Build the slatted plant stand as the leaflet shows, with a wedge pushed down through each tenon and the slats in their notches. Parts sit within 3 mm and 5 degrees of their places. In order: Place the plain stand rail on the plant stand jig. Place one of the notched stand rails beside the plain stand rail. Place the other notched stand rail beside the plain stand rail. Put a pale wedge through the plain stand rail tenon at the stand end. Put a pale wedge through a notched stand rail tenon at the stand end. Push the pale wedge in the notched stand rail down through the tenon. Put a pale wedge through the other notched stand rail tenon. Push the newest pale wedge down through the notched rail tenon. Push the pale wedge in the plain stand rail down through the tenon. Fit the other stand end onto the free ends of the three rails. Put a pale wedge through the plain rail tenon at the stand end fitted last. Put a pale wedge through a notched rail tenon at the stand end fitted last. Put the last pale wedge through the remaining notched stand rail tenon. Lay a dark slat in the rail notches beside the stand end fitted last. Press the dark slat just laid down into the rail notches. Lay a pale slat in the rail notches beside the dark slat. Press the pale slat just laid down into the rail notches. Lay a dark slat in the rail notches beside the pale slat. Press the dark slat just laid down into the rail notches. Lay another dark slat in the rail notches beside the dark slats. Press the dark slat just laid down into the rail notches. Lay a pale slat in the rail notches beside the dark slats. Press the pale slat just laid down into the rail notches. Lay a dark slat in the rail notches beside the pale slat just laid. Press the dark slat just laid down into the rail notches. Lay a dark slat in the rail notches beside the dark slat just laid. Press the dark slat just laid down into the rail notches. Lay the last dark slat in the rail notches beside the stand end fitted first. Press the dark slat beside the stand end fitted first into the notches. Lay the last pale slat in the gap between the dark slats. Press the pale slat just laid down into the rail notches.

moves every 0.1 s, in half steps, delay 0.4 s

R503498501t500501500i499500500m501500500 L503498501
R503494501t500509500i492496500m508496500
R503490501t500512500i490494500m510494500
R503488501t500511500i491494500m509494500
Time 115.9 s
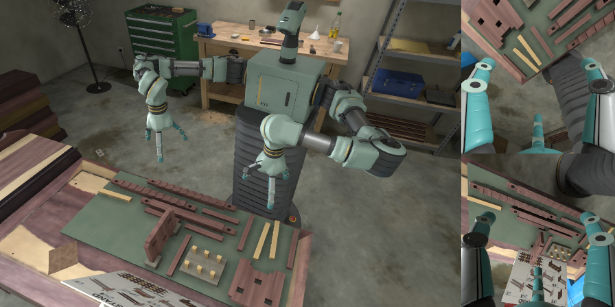C542 R441651433500600500588500452142t500418647i571541647m429541647e419604499 L535658391500600500412500548142t500582647i571459647m429459647e603606375

Rt500507499i491495499m509495499
Rt500506500i491495500m509495500
Rt500505500i491495500m509495500
Rt500506500i490494500m510494500
Rt500507500i490494500m510494500
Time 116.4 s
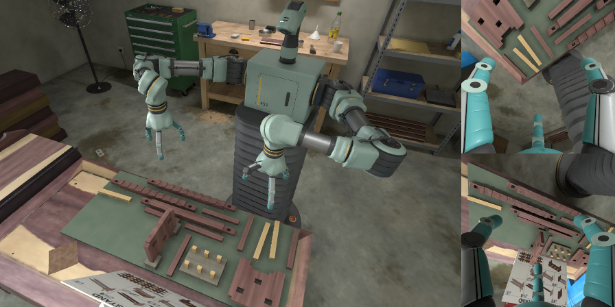C542 R441650433500600500588500452121t500431647i560534647m440534647e419604499 L535658391500600500412500548142t500582647i571459647m429459647e603606375

Rt500508500i490494500m510494500
R503496503t500508500i490494500m510494500
R505494502t500508500i490494500m510494500
R506494504t500508500i491495500m509495500
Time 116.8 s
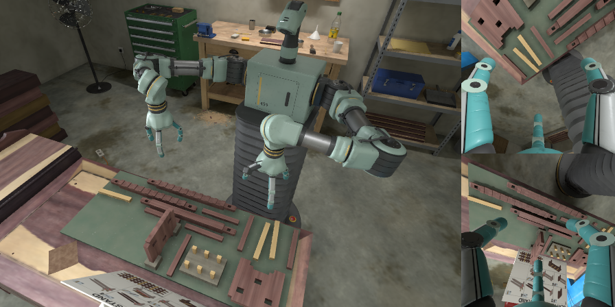C542 R441650433500600500588500452098t500439647i548528647m452528647e419604499 L535658391500600500412500548142t500582647i571459647m429459647e603606375

Rt500509500i495497500m505497500
Rt500512500i497498500m503498500
Rt500504500
Rt500507498i488493496m512493496
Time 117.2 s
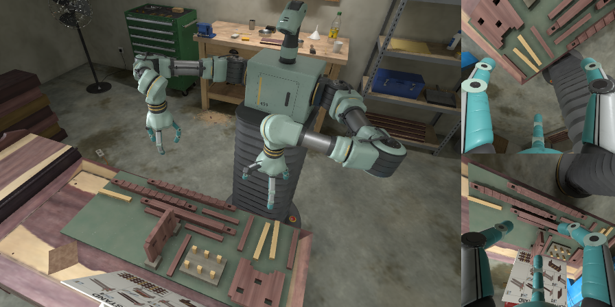C542 R441650433500600500588500452073t500449647i536521647m464521647e419603499 L535658391500600500412500548142t500582647i571459647m429459647e603606375

Rt500504500i499500500m501500500
Rt500506499i494497498m506497498
R503498503t500502501i505503502m495503502
R507502506500498496500i504502501m496502501
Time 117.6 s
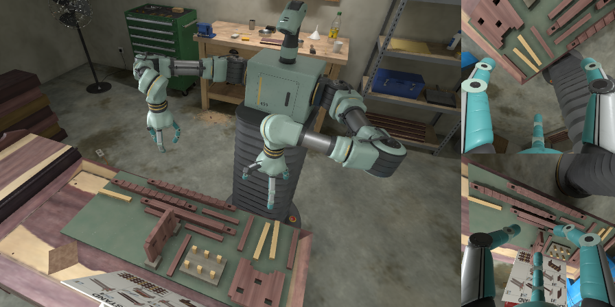C542 R442650434500600500588500452059t500459647i531518647m469518647e419603499 L535658391500600500412500548142t500582647i571459647m429459647e603606375

R512506512500494489500
R519512520500490480500
R527516528500486474500
R532518534499484468500
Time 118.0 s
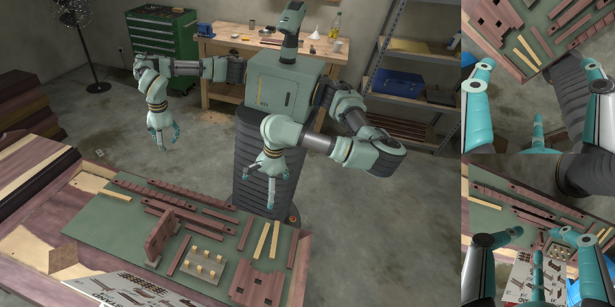C542 R442650434500600500588500452051t500464646i528516646m472516646e419604500 L535658391500600500412500548142t500582647i571459647m429459647e603606375

R537518541498480460500
R541516545495478454500
R546510552491478449500
R550502555485478445500
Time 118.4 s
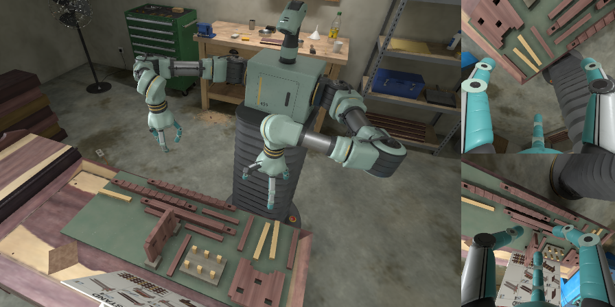C542 R445652437511599501590490457055t500464647i531518647m469518647e418608504 L535658391500600500412500548142t500582647i571459647m429459647e603606375

R549492559482480443500
R548480560476482439500e502542582
R544468562471486438500e507536586
R539454560467490438500e511530591
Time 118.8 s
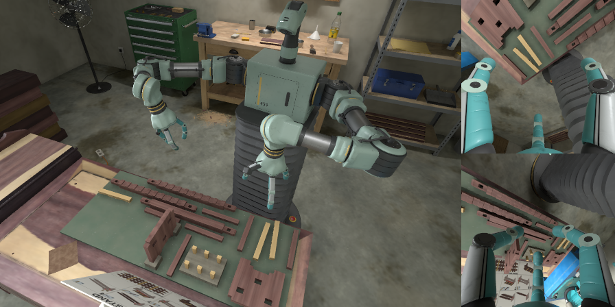C542 R452655444536593501589466469055t500464647i531518647m469518647e417614513 L535658391500600500412500548142t500582647i571459647m429459647e603606375

R533440557464494441500e514514594
R527426554460498443500e519502599
R521416550456504447500e522490593
R514406542455510452500e526480591
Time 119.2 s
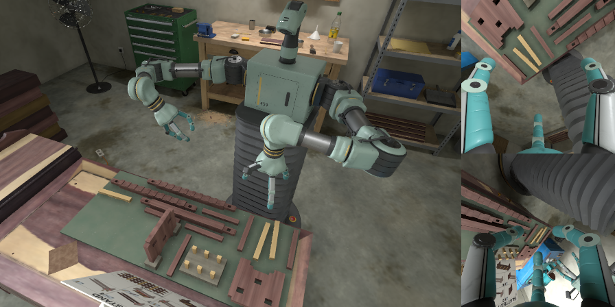C542 R460652454566575494574434484055t500464647i531518647m469518647e418620529 L535658391500600500412500548142t500582647i571459647m429459647e603606375

R506398534456514458500
R500392526456518463500
R497388519458520468500
R495388509460524472500e529432557 Le498500501
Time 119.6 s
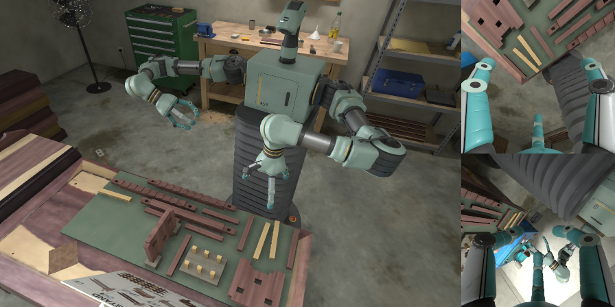C542 R465639462586548480549413503055t500464647i531518647m469518647e421619546 L535658391500600500412500548142t500582647i571459647m429459647e603606375

R493390499465526478500e528426545
R493396488466526482500e525420533
R491402480470526487500e523418518
R494408472474524490500e519420505
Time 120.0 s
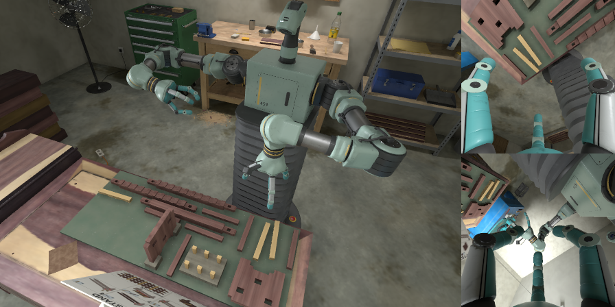C542 R465621466590522463532408521055t500464647i531518647m469518647e426610558 L535658391500600500412500548142t500582647i571459647m429459647e603606375

R495418467479524492500e518420497
R499430463484522494500e516428491
R501440462487522495500e513434486
R503448462490520498500e512440482
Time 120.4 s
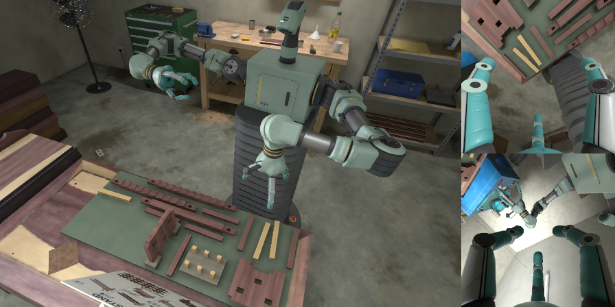C542 R463604463585505447527410534055t500464647i531518647m469518647e431595563 L535658391500600500412500548142t500582647i571459647m429459647e603607375

R503458462491516499500e508446479
R505466465494514501500e507456475
R504474470496510500500e504462474
R505480476497508499500e503472481
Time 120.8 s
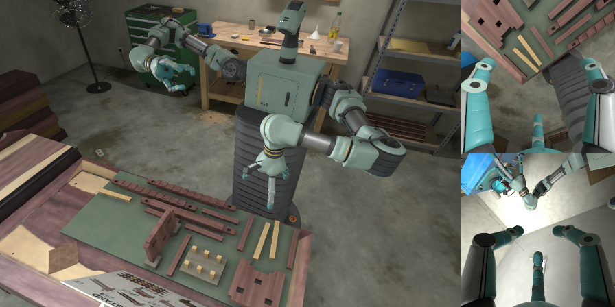C542 R462592457577497437528412539055t500464647i531518647m469518647e433583562 L535658391500600500412500548142t500582647i571459647m429459647e603606375

R505486482499506498500e500480485
Re500490489
hold
hold
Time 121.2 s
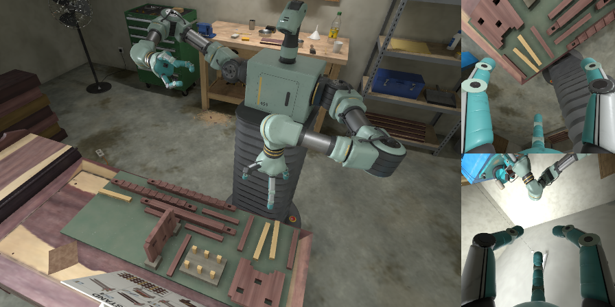C542 R462587450573495431531414540055t500464647i531518647m469518647e435576558 L535658391500600500412500548142t500582647i571459647m429459647e603607375

hold
hold
hold
hold
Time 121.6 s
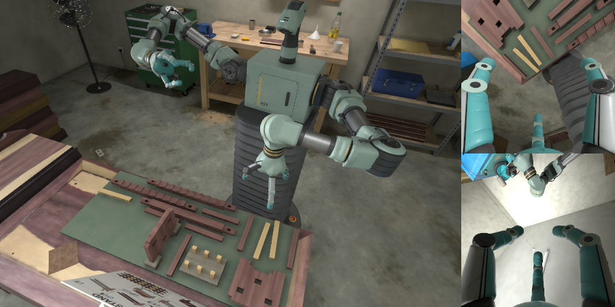C542 R462586448571494430531414540055t500464647i531518647m469518647e435575558 L535658391500600500412500548142t500582647i571459647m429459647e603607375

R503500501499502503500
R503502501
R501506502502502504500e494510501
R501508502502502506500e492516501
R498512501504504505500e491522504
R496516500503506507500e490526502
R495520498503506507500e489530505
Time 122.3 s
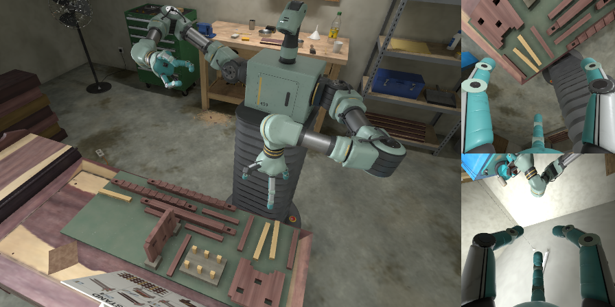C542 R462586448571494429533414540055t500464647i531518647m469518647e435575558 L535658391500600500412500548142t500582647i571459647m429459647e603607375

R491522495504508509500e487536506
R488524492505510511500e486538504
R485524491503512512500e485546504
R484524487503514512500e485550504
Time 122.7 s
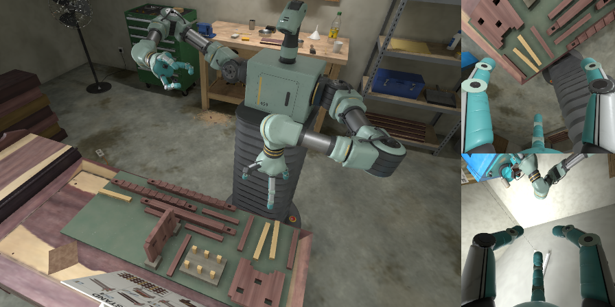C542 R461589448569498428536414537055t500464647i531518647m469518647e434579559 L535658391500600500412500548142t500582647i571459647m429459647e603607375

R479522483500516511500e481558502
R475520478498518512500e481558497
R471514473496522511500e481562495
R468508470493524509500e481564491
